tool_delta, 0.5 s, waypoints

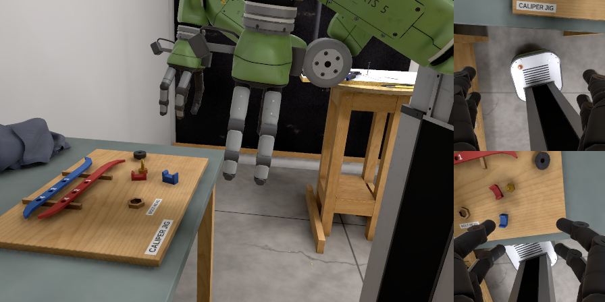R -99 188 769, -14 99 -8, 27 11 96, 74, tips 18 -49 147, 18 41 147, -18 41 147, -18 -41 147. L 36 154 437, -8 99 9, 10 -9 99, 126, tips 18 74 147, 18 -74 147, -18 -74 147, -18 74 147. Base. Camera 349, 1 35 94, 100 -4 0

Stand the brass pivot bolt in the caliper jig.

R527466532496495507462t500520500i500481500m500481500r500519500 L500500500 B500500500
